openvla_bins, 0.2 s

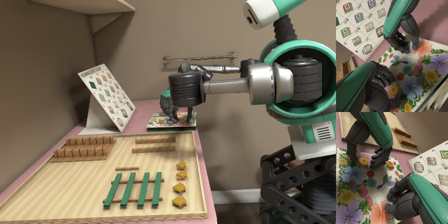R 24 4 1331, 7 96 26, -74 22 -64, 10, tips 15 34 125, 21 59 126, 4 60 125, -13 60 122, -28 62 109. L 61 33 1215, 7 96 26, 92 3 -38, 35, tips 15 -22 125, 21 -72 125, 4 -72 126, -12 -72 122, -28 -74 109. Base. Camera 385, -7 -96 -26

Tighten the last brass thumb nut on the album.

128 128 128 128 128 128 48 128 128 128 128 128 128 128 128 128 128 128 128 128 128 128 128 128 128 126 108 123 95 128 128 128 128 128 128 128 128 128 128 128 128 128 128 128 128 128 128
